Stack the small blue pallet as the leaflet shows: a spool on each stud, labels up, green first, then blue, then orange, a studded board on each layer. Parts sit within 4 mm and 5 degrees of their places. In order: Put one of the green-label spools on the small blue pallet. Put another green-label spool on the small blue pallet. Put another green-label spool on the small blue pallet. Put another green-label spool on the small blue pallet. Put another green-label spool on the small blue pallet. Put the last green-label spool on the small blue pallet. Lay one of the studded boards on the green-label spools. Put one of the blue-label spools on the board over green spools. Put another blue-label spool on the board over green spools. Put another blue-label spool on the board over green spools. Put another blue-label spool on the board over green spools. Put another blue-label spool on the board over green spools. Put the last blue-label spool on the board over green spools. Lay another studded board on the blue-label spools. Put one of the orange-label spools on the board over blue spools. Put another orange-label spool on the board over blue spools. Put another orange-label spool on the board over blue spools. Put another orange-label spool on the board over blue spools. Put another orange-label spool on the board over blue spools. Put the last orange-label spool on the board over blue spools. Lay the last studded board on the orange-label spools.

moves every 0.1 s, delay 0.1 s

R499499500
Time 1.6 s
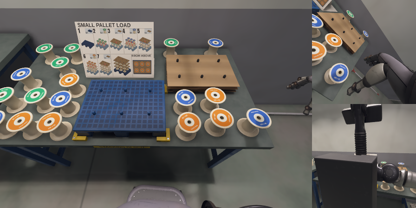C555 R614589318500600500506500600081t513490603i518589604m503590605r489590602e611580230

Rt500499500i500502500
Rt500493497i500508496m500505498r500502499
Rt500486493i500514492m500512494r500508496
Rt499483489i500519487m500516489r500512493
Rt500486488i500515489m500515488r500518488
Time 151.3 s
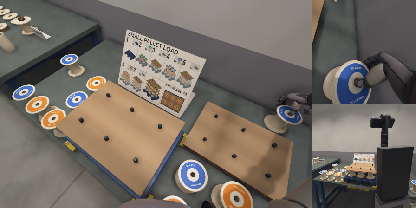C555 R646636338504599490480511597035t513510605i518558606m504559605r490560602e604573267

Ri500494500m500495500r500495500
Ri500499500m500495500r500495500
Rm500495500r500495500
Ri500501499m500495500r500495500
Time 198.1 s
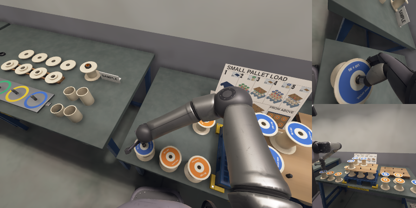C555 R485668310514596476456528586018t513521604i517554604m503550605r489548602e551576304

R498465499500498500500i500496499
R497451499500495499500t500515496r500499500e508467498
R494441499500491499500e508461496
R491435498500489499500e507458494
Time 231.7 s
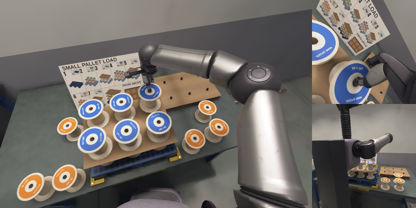C555 R493619353514594469474534590018t513514605i517546604m503543605r489540602e553555302

R499514498e499510502
R500513499t498517497i500496500m501493497
R500511499
R500507499
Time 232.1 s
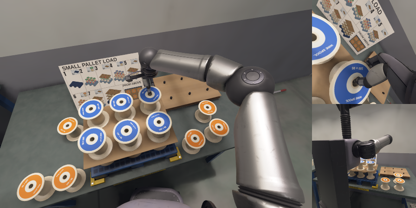C555 R493624353514594468474535590019t513514605i518547605m504543605r489540602e552558302

R499503498i499494498m500492496
hold
hold
hold
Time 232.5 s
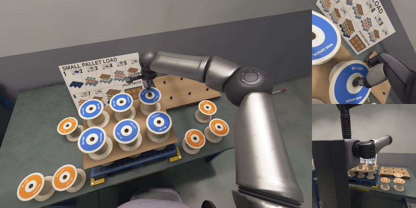C555 R492625353514594468474535590019t513514605i517547605m504543605r489540602e552559303

Rt498513498i500496498m500494497r501500500
R500499499t499504499i500499499m500498499r501500500
R499499500t500499500i500501500m500501500r500501500
R499499502t500498500i500503501m500502500r499502500
R499499503t500497500i500504500m500504500r499504500
R498498503t500496500i500504500m500505500r500505500
R498497503t500491499i500517500m500519500r499519500
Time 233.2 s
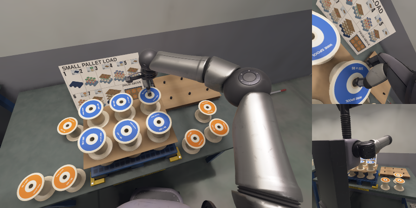C555 R492625354514593467474535590024t513511605i517549605m504545605r489542602e551560303

R499495502t499486499i500521500m500524500r500527500
R500489500t499490499m500519500r500522500
R500483499t499497500i500508500m500510500r501512499
R500477498t500501500r501505499
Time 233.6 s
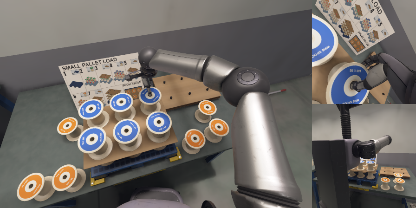C555 R492624355514593467474535590056t513500604i517569605m504568605r488567603e551559303

R499476498t500503500
R499482498t500505500
Rt500506500
Rt500505500
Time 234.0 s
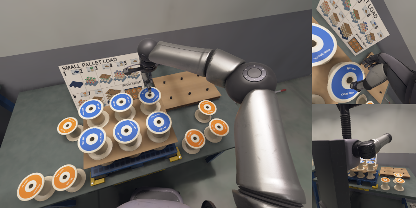C555 R492616355514594468474535590057t513502604i517571605m504571605r489572602e551555302

hold
hold
R500491499t500492500i500508500m499509500r500509500e502501500
R500483499t500485500i500514500m499518500r500517500e501496499
